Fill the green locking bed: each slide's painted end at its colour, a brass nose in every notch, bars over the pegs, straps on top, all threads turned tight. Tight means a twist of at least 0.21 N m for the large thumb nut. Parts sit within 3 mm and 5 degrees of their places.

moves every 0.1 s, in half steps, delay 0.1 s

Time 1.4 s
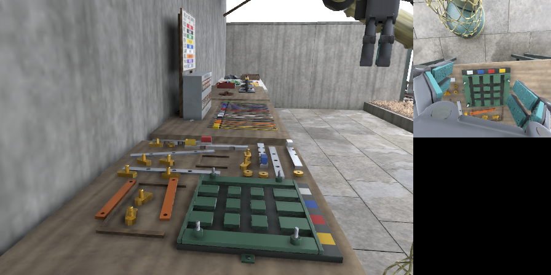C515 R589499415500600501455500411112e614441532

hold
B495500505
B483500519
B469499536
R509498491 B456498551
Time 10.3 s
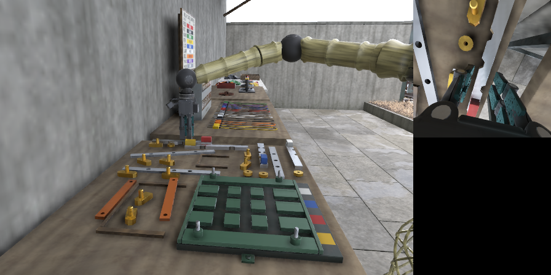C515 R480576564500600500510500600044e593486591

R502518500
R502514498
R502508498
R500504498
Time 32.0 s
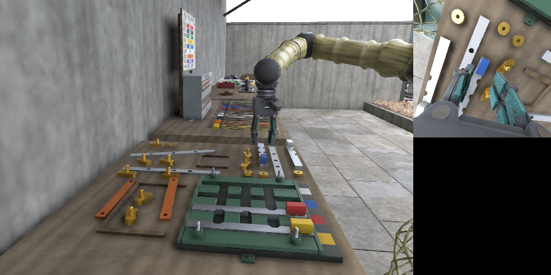C515 R551564506499600499400499499044e614483606

R511534563502516500500
R504540530
R501534508
hold
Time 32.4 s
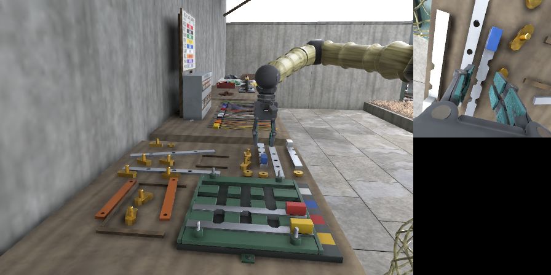C515 R554571520499600499401499512044e626490613

hold
hold
hold
R500500498
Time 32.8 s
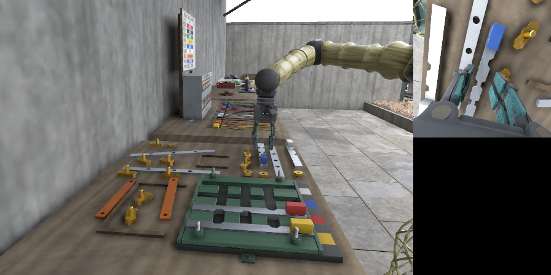C515 R554573520499600500401499512044e626490613

hold
R502502496
R500502494
hold
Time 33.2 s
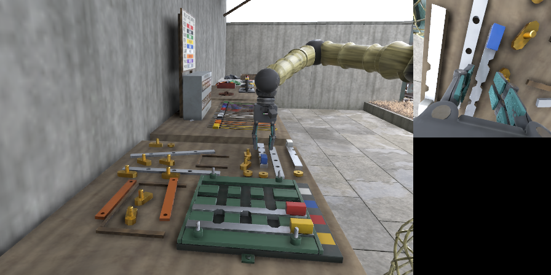C515 R554573520499600500401499512044e625490613

hold
hold
R502508500500502498500
R502520500
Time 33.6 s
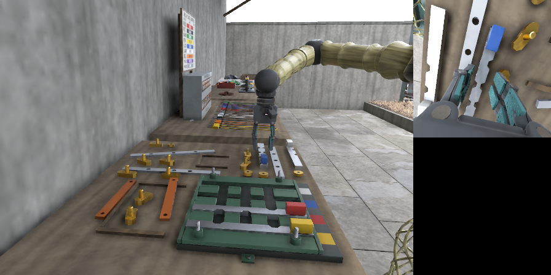C515 R553573519499600500401499512044e625490612

R502524500
R502524500
R500520500
R500514498
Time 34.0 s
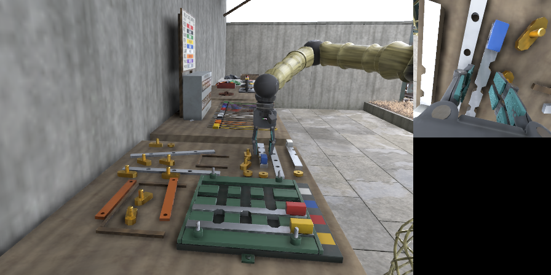C515 R554578519500600500401500512044e624490612

R500508498
R500504500
R502502500
hold
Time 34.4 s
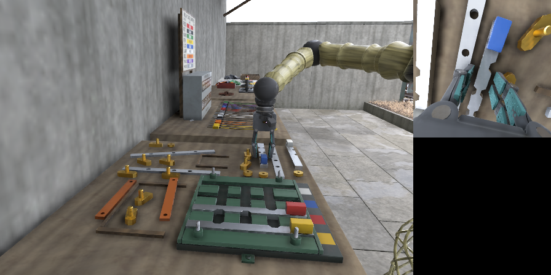C515 R554580519500600500401500512044e623491612

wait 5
R500498500
hold
hold
hold
R500500498500500500460
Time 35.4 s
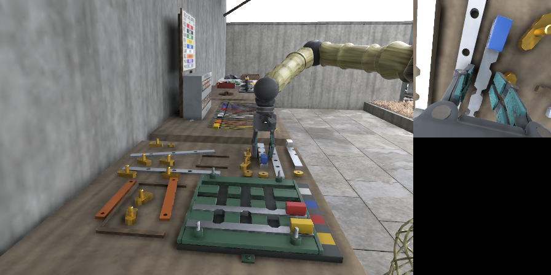C515 R554580520500600500401500512044e624491612

R502500498500500500460
R502500500500500500462
R502498500
R502488498e502506500
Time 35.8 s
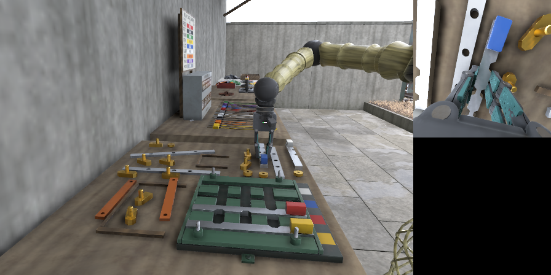C515 R554580520500600500401500512026e624491612

R502468498
R497440490500498500500
R494416472500494500500
R489412445502484500500
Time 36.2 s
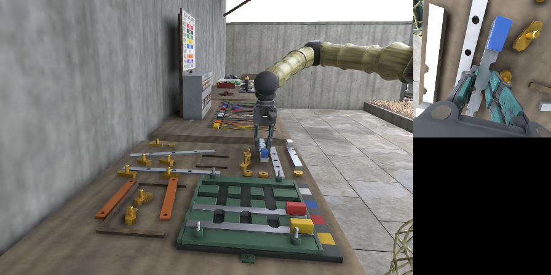C515 R553573519501600499401501511026e625491612

R483432415502470502500
R477460396500458502500e409458439
R475482390500450500500e402466432
R477494390500446500500
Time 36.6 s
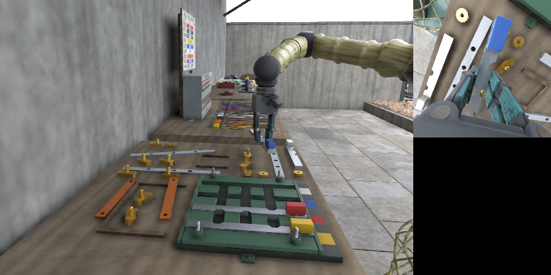C515 R549561500500600501401500486026e611481604

R477496388500444502500
R477492386498440502500
R477492388500438502500
R477494388500440502500e420488406
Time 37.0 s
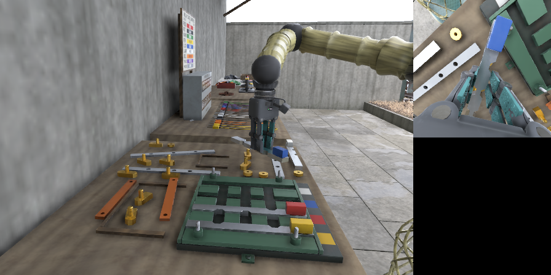C515 R543561473499600501420500440026e586473581

R477494388500440502500
R477494388500440502500
R477494388500442502500
R477494388500446502500
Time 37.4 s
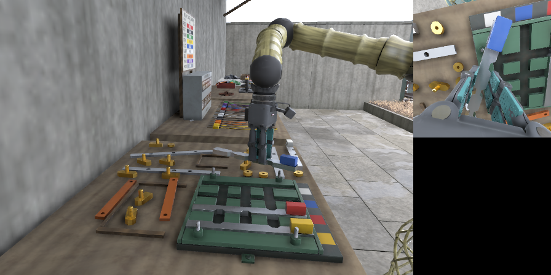C515 R539562452499600501450501414026e574472565

R477500390500452502500e448506402
R480510401500460502500
R481524421500470502500
R488534447500482502500
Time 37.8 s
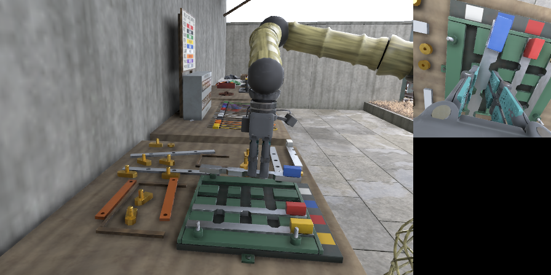C515 R534564430498600502482501402026e562473544

R496536476498492500500
R500526494498498500500
R498510502
hold
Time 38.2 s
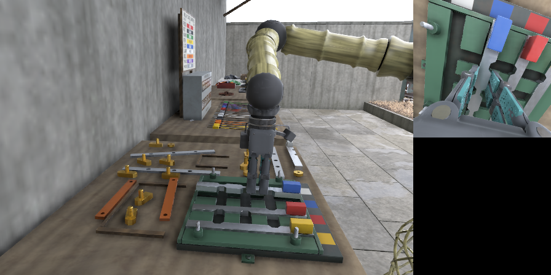C515 R533572425498600501487501401026e558477536

hold
hold
R502498502
R502504502500498502500
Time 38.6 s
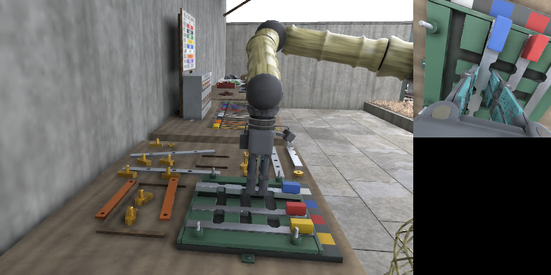C515 R532572425498600501487501401026e558477536

R502508500
R502508500
R504504500
R506500500
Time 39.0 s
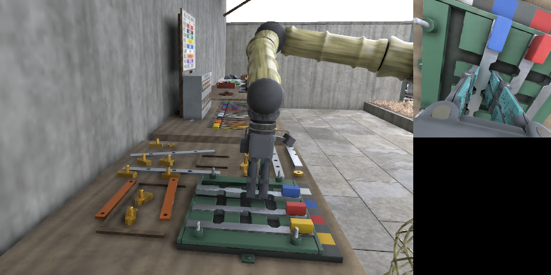C515 R533574425497600501488501401026e558478536

R504498498500500498500
R502500498500500496500
R500504500500500496500
R500504500500500498500
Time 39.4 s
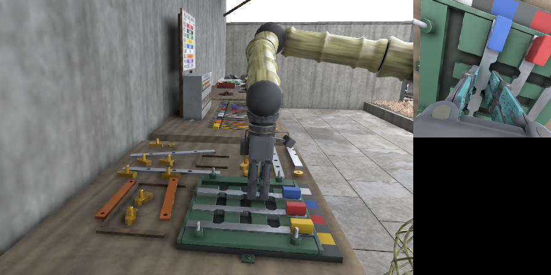C515 R533576425499600501488501401026e557479536

R500498500
R500498500
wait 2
R500502500500500500518
hold
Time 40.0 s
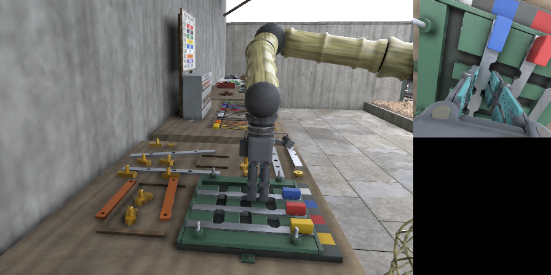C515 R533576425500600501488500401026e557480536

hold
R500502500
R500490500
R502468502
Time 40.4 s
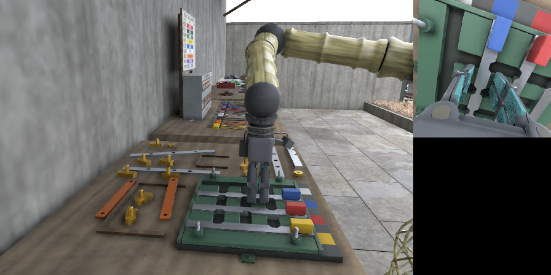C515 R533576425500600500488500401044e557480536

R510448519500506500500
R526442550502516500500e527472556
R541454579502526500500
R548476598500536500500
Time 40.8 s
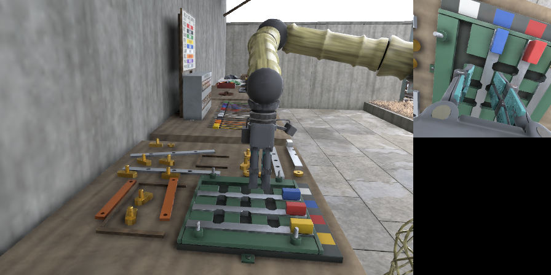C515 R536567430500600501483501402044e561475542

R553492606500544498500
R555498606500548498500
R555500606502552500500e565506601
R555502608502556498500
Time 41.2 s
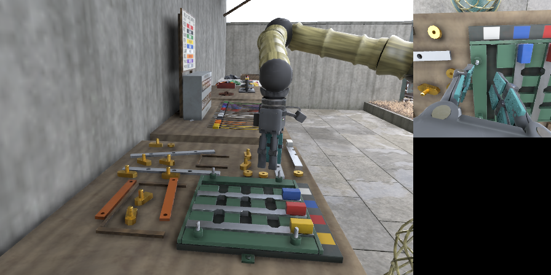C515 R548564455499600500449500414044e577473570

R555500610500558498500
R555500608500560498500
R555500608502560498500
R555502608502558500500e606534596
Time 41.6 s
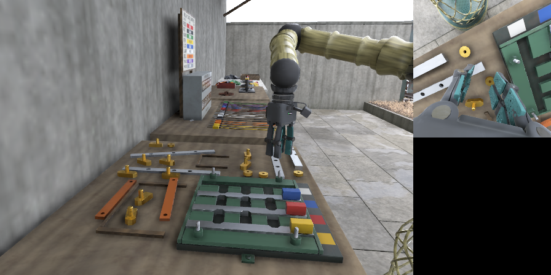C515 R559564476500600500421500439044e591476587

R555502608502556500500e616544595
R555500608502556498500e624548588
R553500606502552498500
R553504604502546500500
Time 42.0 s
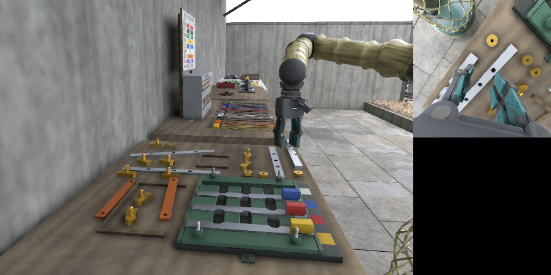C515 R570564499500600500403500477044e617484608

R550510596502540500500
R545520585502532498500
R533534561502522498500
R517542533502512500500
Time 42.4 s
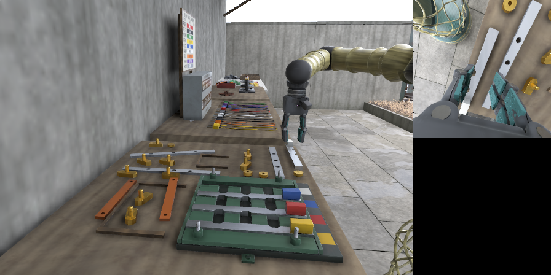C515 R581566519500600499400500507044e645498620

R505536510
R502518502
R500504500
hold
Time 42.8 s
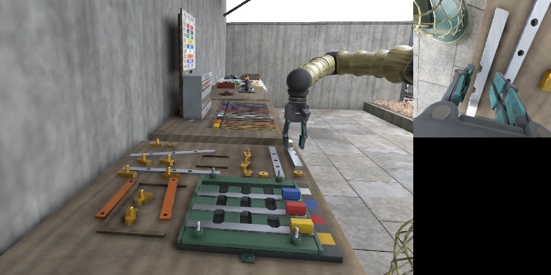C515 R583573524500600500401500512044e651502622

hold
R500510498
R500520498
R500524498
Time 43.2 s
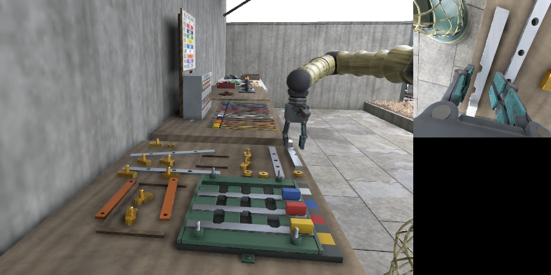C515 R583574524500600500401500512044e651502622

R500524500
R502520500
R502514498
R500508498
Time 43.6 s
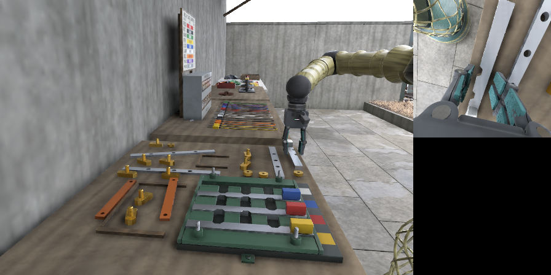C515 R583579524500600500401500512044e650502622

R498504500
R500502500
hold
hold
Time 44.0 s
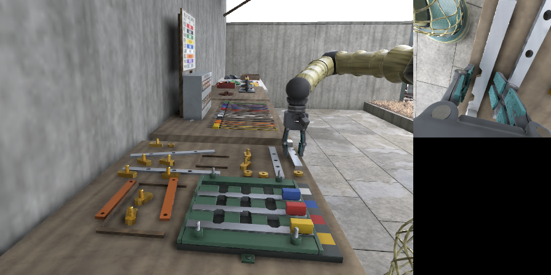C515 R583580524500600500401500512044e650502621

hold
R500500498500500498460
R500500498500500500460
R500498500500500500462
hold
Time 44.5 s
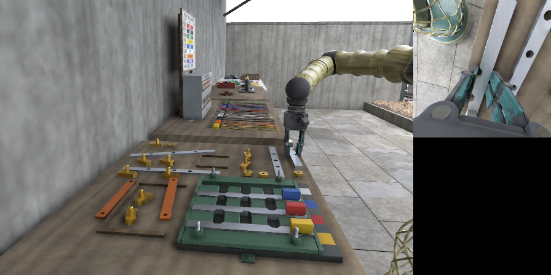C515 R583580524500600500401500512026e650502621

R500486498
R500464498
R493434487500504500500
R481412467500510502500
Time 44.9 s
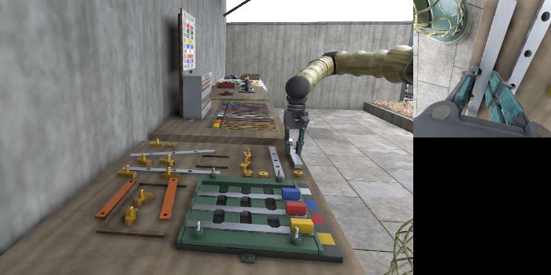C515 R583578524501600500401501512026e650502622

R465414443502522502500
R449440418502536500500
R440470403500546500500e363430439
R435486397500554502500e362442429
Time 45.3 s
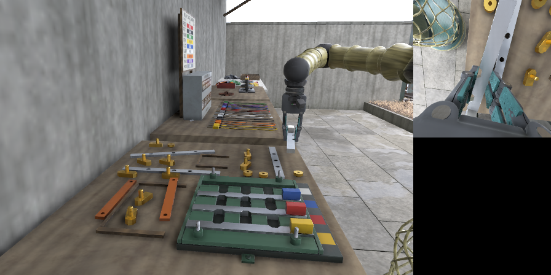C515 R574562510500600500406500534026e627487613

R435494395500560502500e367448423
R435494395498562502500e379448414
R435494393498564502500e388454411
R435492393498566502500
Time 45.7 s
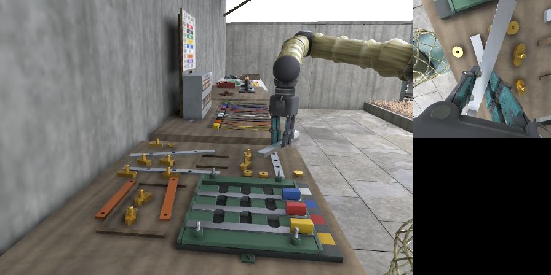C515 R562562491500600500427499568026e606479600

R435494395498566502500
R433494395498566502500
R433494395500562502500e417482398
R435496393500556502500
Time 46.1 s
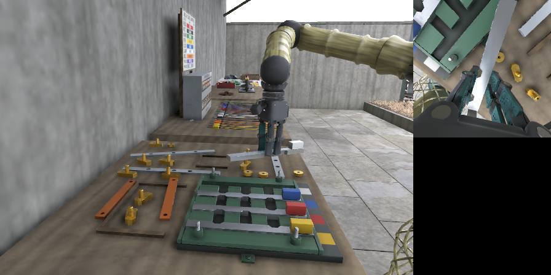C515 R547562469499600500470499595026e584472578

R440508401498548502500
R449520416498538504500
R465532441498526502500
R481538469
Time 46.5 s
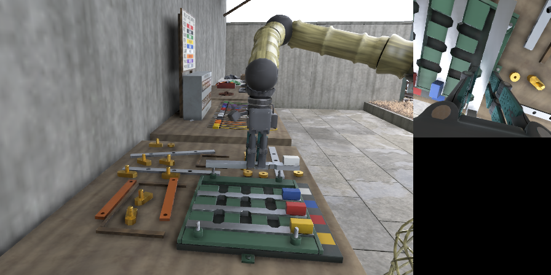C515 R534565448498600501507499600026e569470557

R493530491
R498512500
R500498502
R502494500500502500500
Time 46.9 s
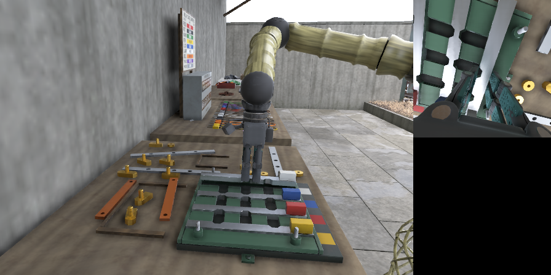C515 R531572444497600501511500599026e565473552

hold
hold
R500498500
R502504502
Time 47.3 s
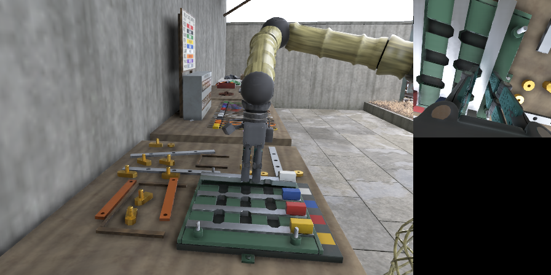C515 R531572444497600501512500599026e565473552

R502508500
R502508500
R504504500
R506500500
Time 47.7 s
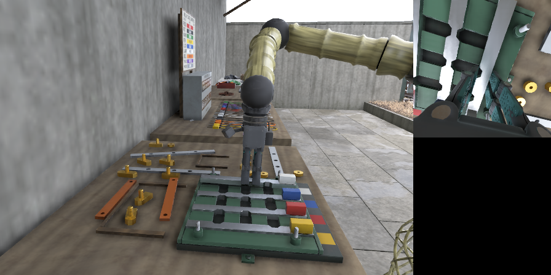C515 R531574444497600501512500599026e565474552

R504498500500500498500
R502500498500500496500
R500504498500500496500
R500504500500500496500
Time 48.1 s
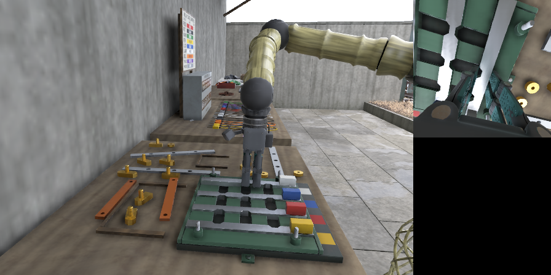C515 R532576444499600500512500599026e565475552

hold
hold
R500504500500500500518
hold
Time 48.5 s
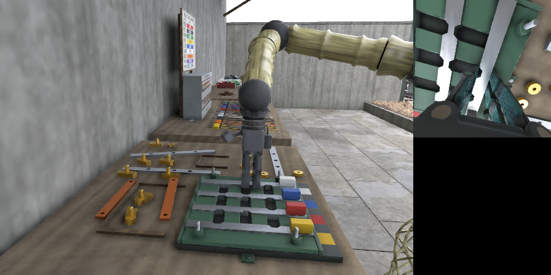C515 R532576444500600500512500599026e565476551

hold
hold
R500500500
R500484500e502498504
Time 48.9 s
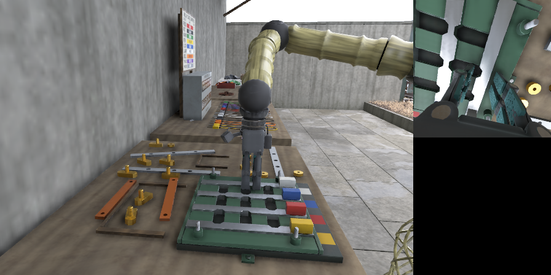C515 R532576444500600500512500599044e565476551

R496462502e507490509
R475446512
R450444522
R426460532
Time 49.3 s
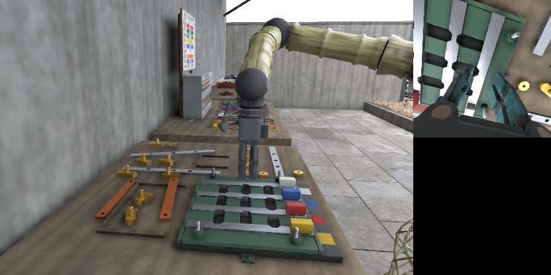C515 R528568446500600500512500599044e566474553

R409480542
R401494544500502500500
R401498544e496518500
R403500544500502502500
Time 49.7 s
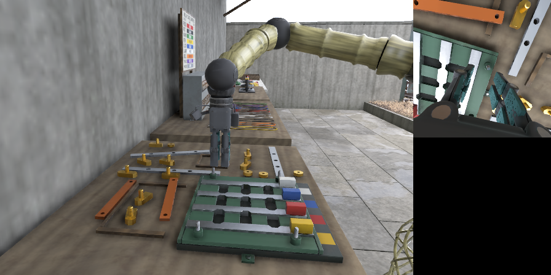C515 R508564455501600500513500599044e567473555

R401502544
R403502542500502502500
R407504540
R419512535
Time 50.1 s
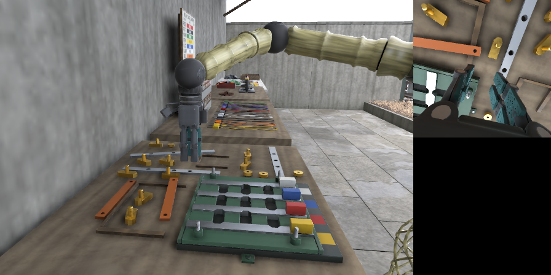C515 R487564465501600499514500599044e565477552

R434520529
R461528515
R486532503
R498522498
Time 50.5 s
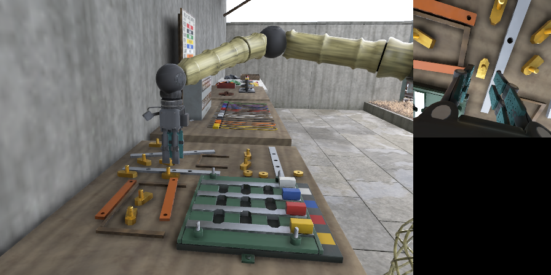C515 R475569470501600500514500599044e562481548

hold
R502500500
hold
hold
